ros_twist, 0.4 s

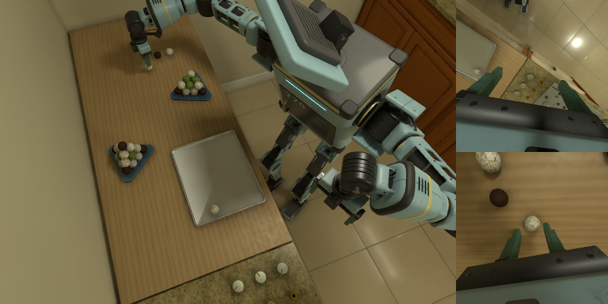R 332 -731 62, 0 0 -100, 24 97 0, 44. L 380 293 325, 0 0 -100, 0 100 0, 110. Base. Camera 772 315 1151, -32 -35 -88, -74 68 -1

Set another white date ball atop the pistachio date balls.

right_twist: {linear: {x: 0.000, y: -0.002, z: -0.016}, angular: {x: 0.00, y: 0.00, z: 0.00}}
right_gripper: {position: 0.044}
left_twist: {linear: {x: 0.000, y: 0.000, z: 0.000}, angular: {x: 0.00, y: 0.00, z: 0.00}}
left_gripper: {position: 0.110}
cmd_vel: {linear: {x: 0.000, y: 0.000}, angular: {z: 0.000}}
